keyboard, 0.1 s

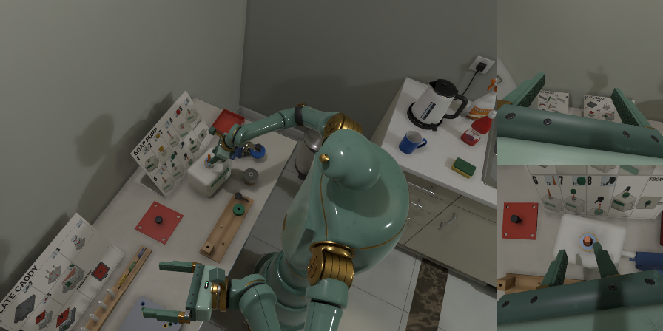R -51 1344 901, -47 88 10, 19 -1 98, 44. L -133 830 211, -99 7 8, 10 39 92, 110. Base. Camera 1578, 6 84 54, 100 -7 0

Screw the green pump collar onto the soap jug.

R> d13 f10 s15 q3 l3 z5
